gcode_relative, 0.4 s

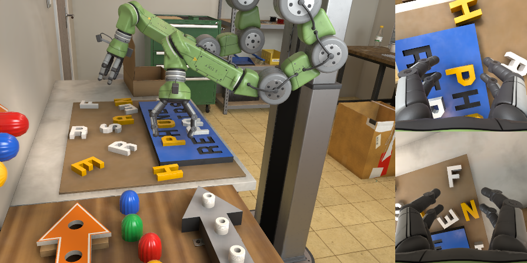R 578 -250 942, 37 -3 -93, -24 -97 -6, 77, tips 18 -47 147, 18 46 147, -18 46 147, -18 -46 147. L 411 188 884, 9 37 -93, 97 -23 0, 83, tips 18 50 147, 18 -49 146, -18 -50 147, -18 50 147. Base. Camera 610 1105 1292, -26 -88 -39, -96 26 6

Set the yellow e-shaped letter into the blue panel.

T1 G91 G1 X-0.2 Y-0.3 Z0.0 A0.0 B0.0 C0.0 S77.2
T2 G91 G1 X52.0 Y16.6 Z17.8 A-6.4 B-3.9 C-9.3 S54.2
T2 M100 (thumb) 0.0 -12.4 0.0
T2 M100 (index) 0.0 15.4 0.0
T2 M100 (middle) 0.0 15.0 0.0
T2 M100 (ring) 0.0 -15.1 0.0
